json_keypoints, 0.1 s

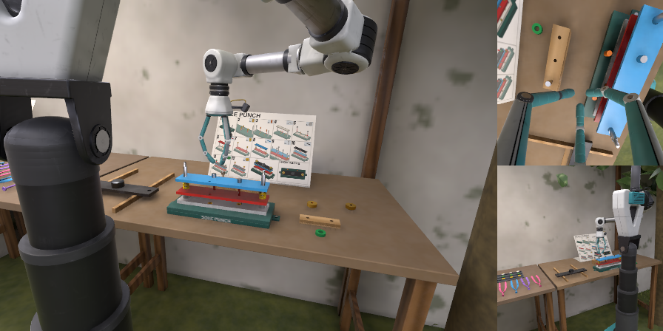R 438 -186 133, 0 0 -100, -88 47 0, 23, tips 0 -18 199, 16 9 200, -16 9 200. Base. Camera -338 -275 351, 96 -1 -29, 0 -100 4
{"arm": {"points": [438.2, -186.5, 252.7, 456.7, -196.5, 132.6, 418.6, -176.2, 132.8], "thumb": [0.0, -17.9, 199.2], "index": [15.6, 9.4, 199.6], "middle": [-15.5, 8.9, 199.8]}, "base": [0.0, 0.0, 0.000]}

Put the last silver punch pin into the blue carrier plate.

{"arm": {"points": [497.8, -190.6, 238.4, 514.0, -205.9, 118.5, 483.1, -175.5, 118.3], "index": [15.7, 9.5, 199.6], "middle": [-15.6, 9.0, 199.7]}}
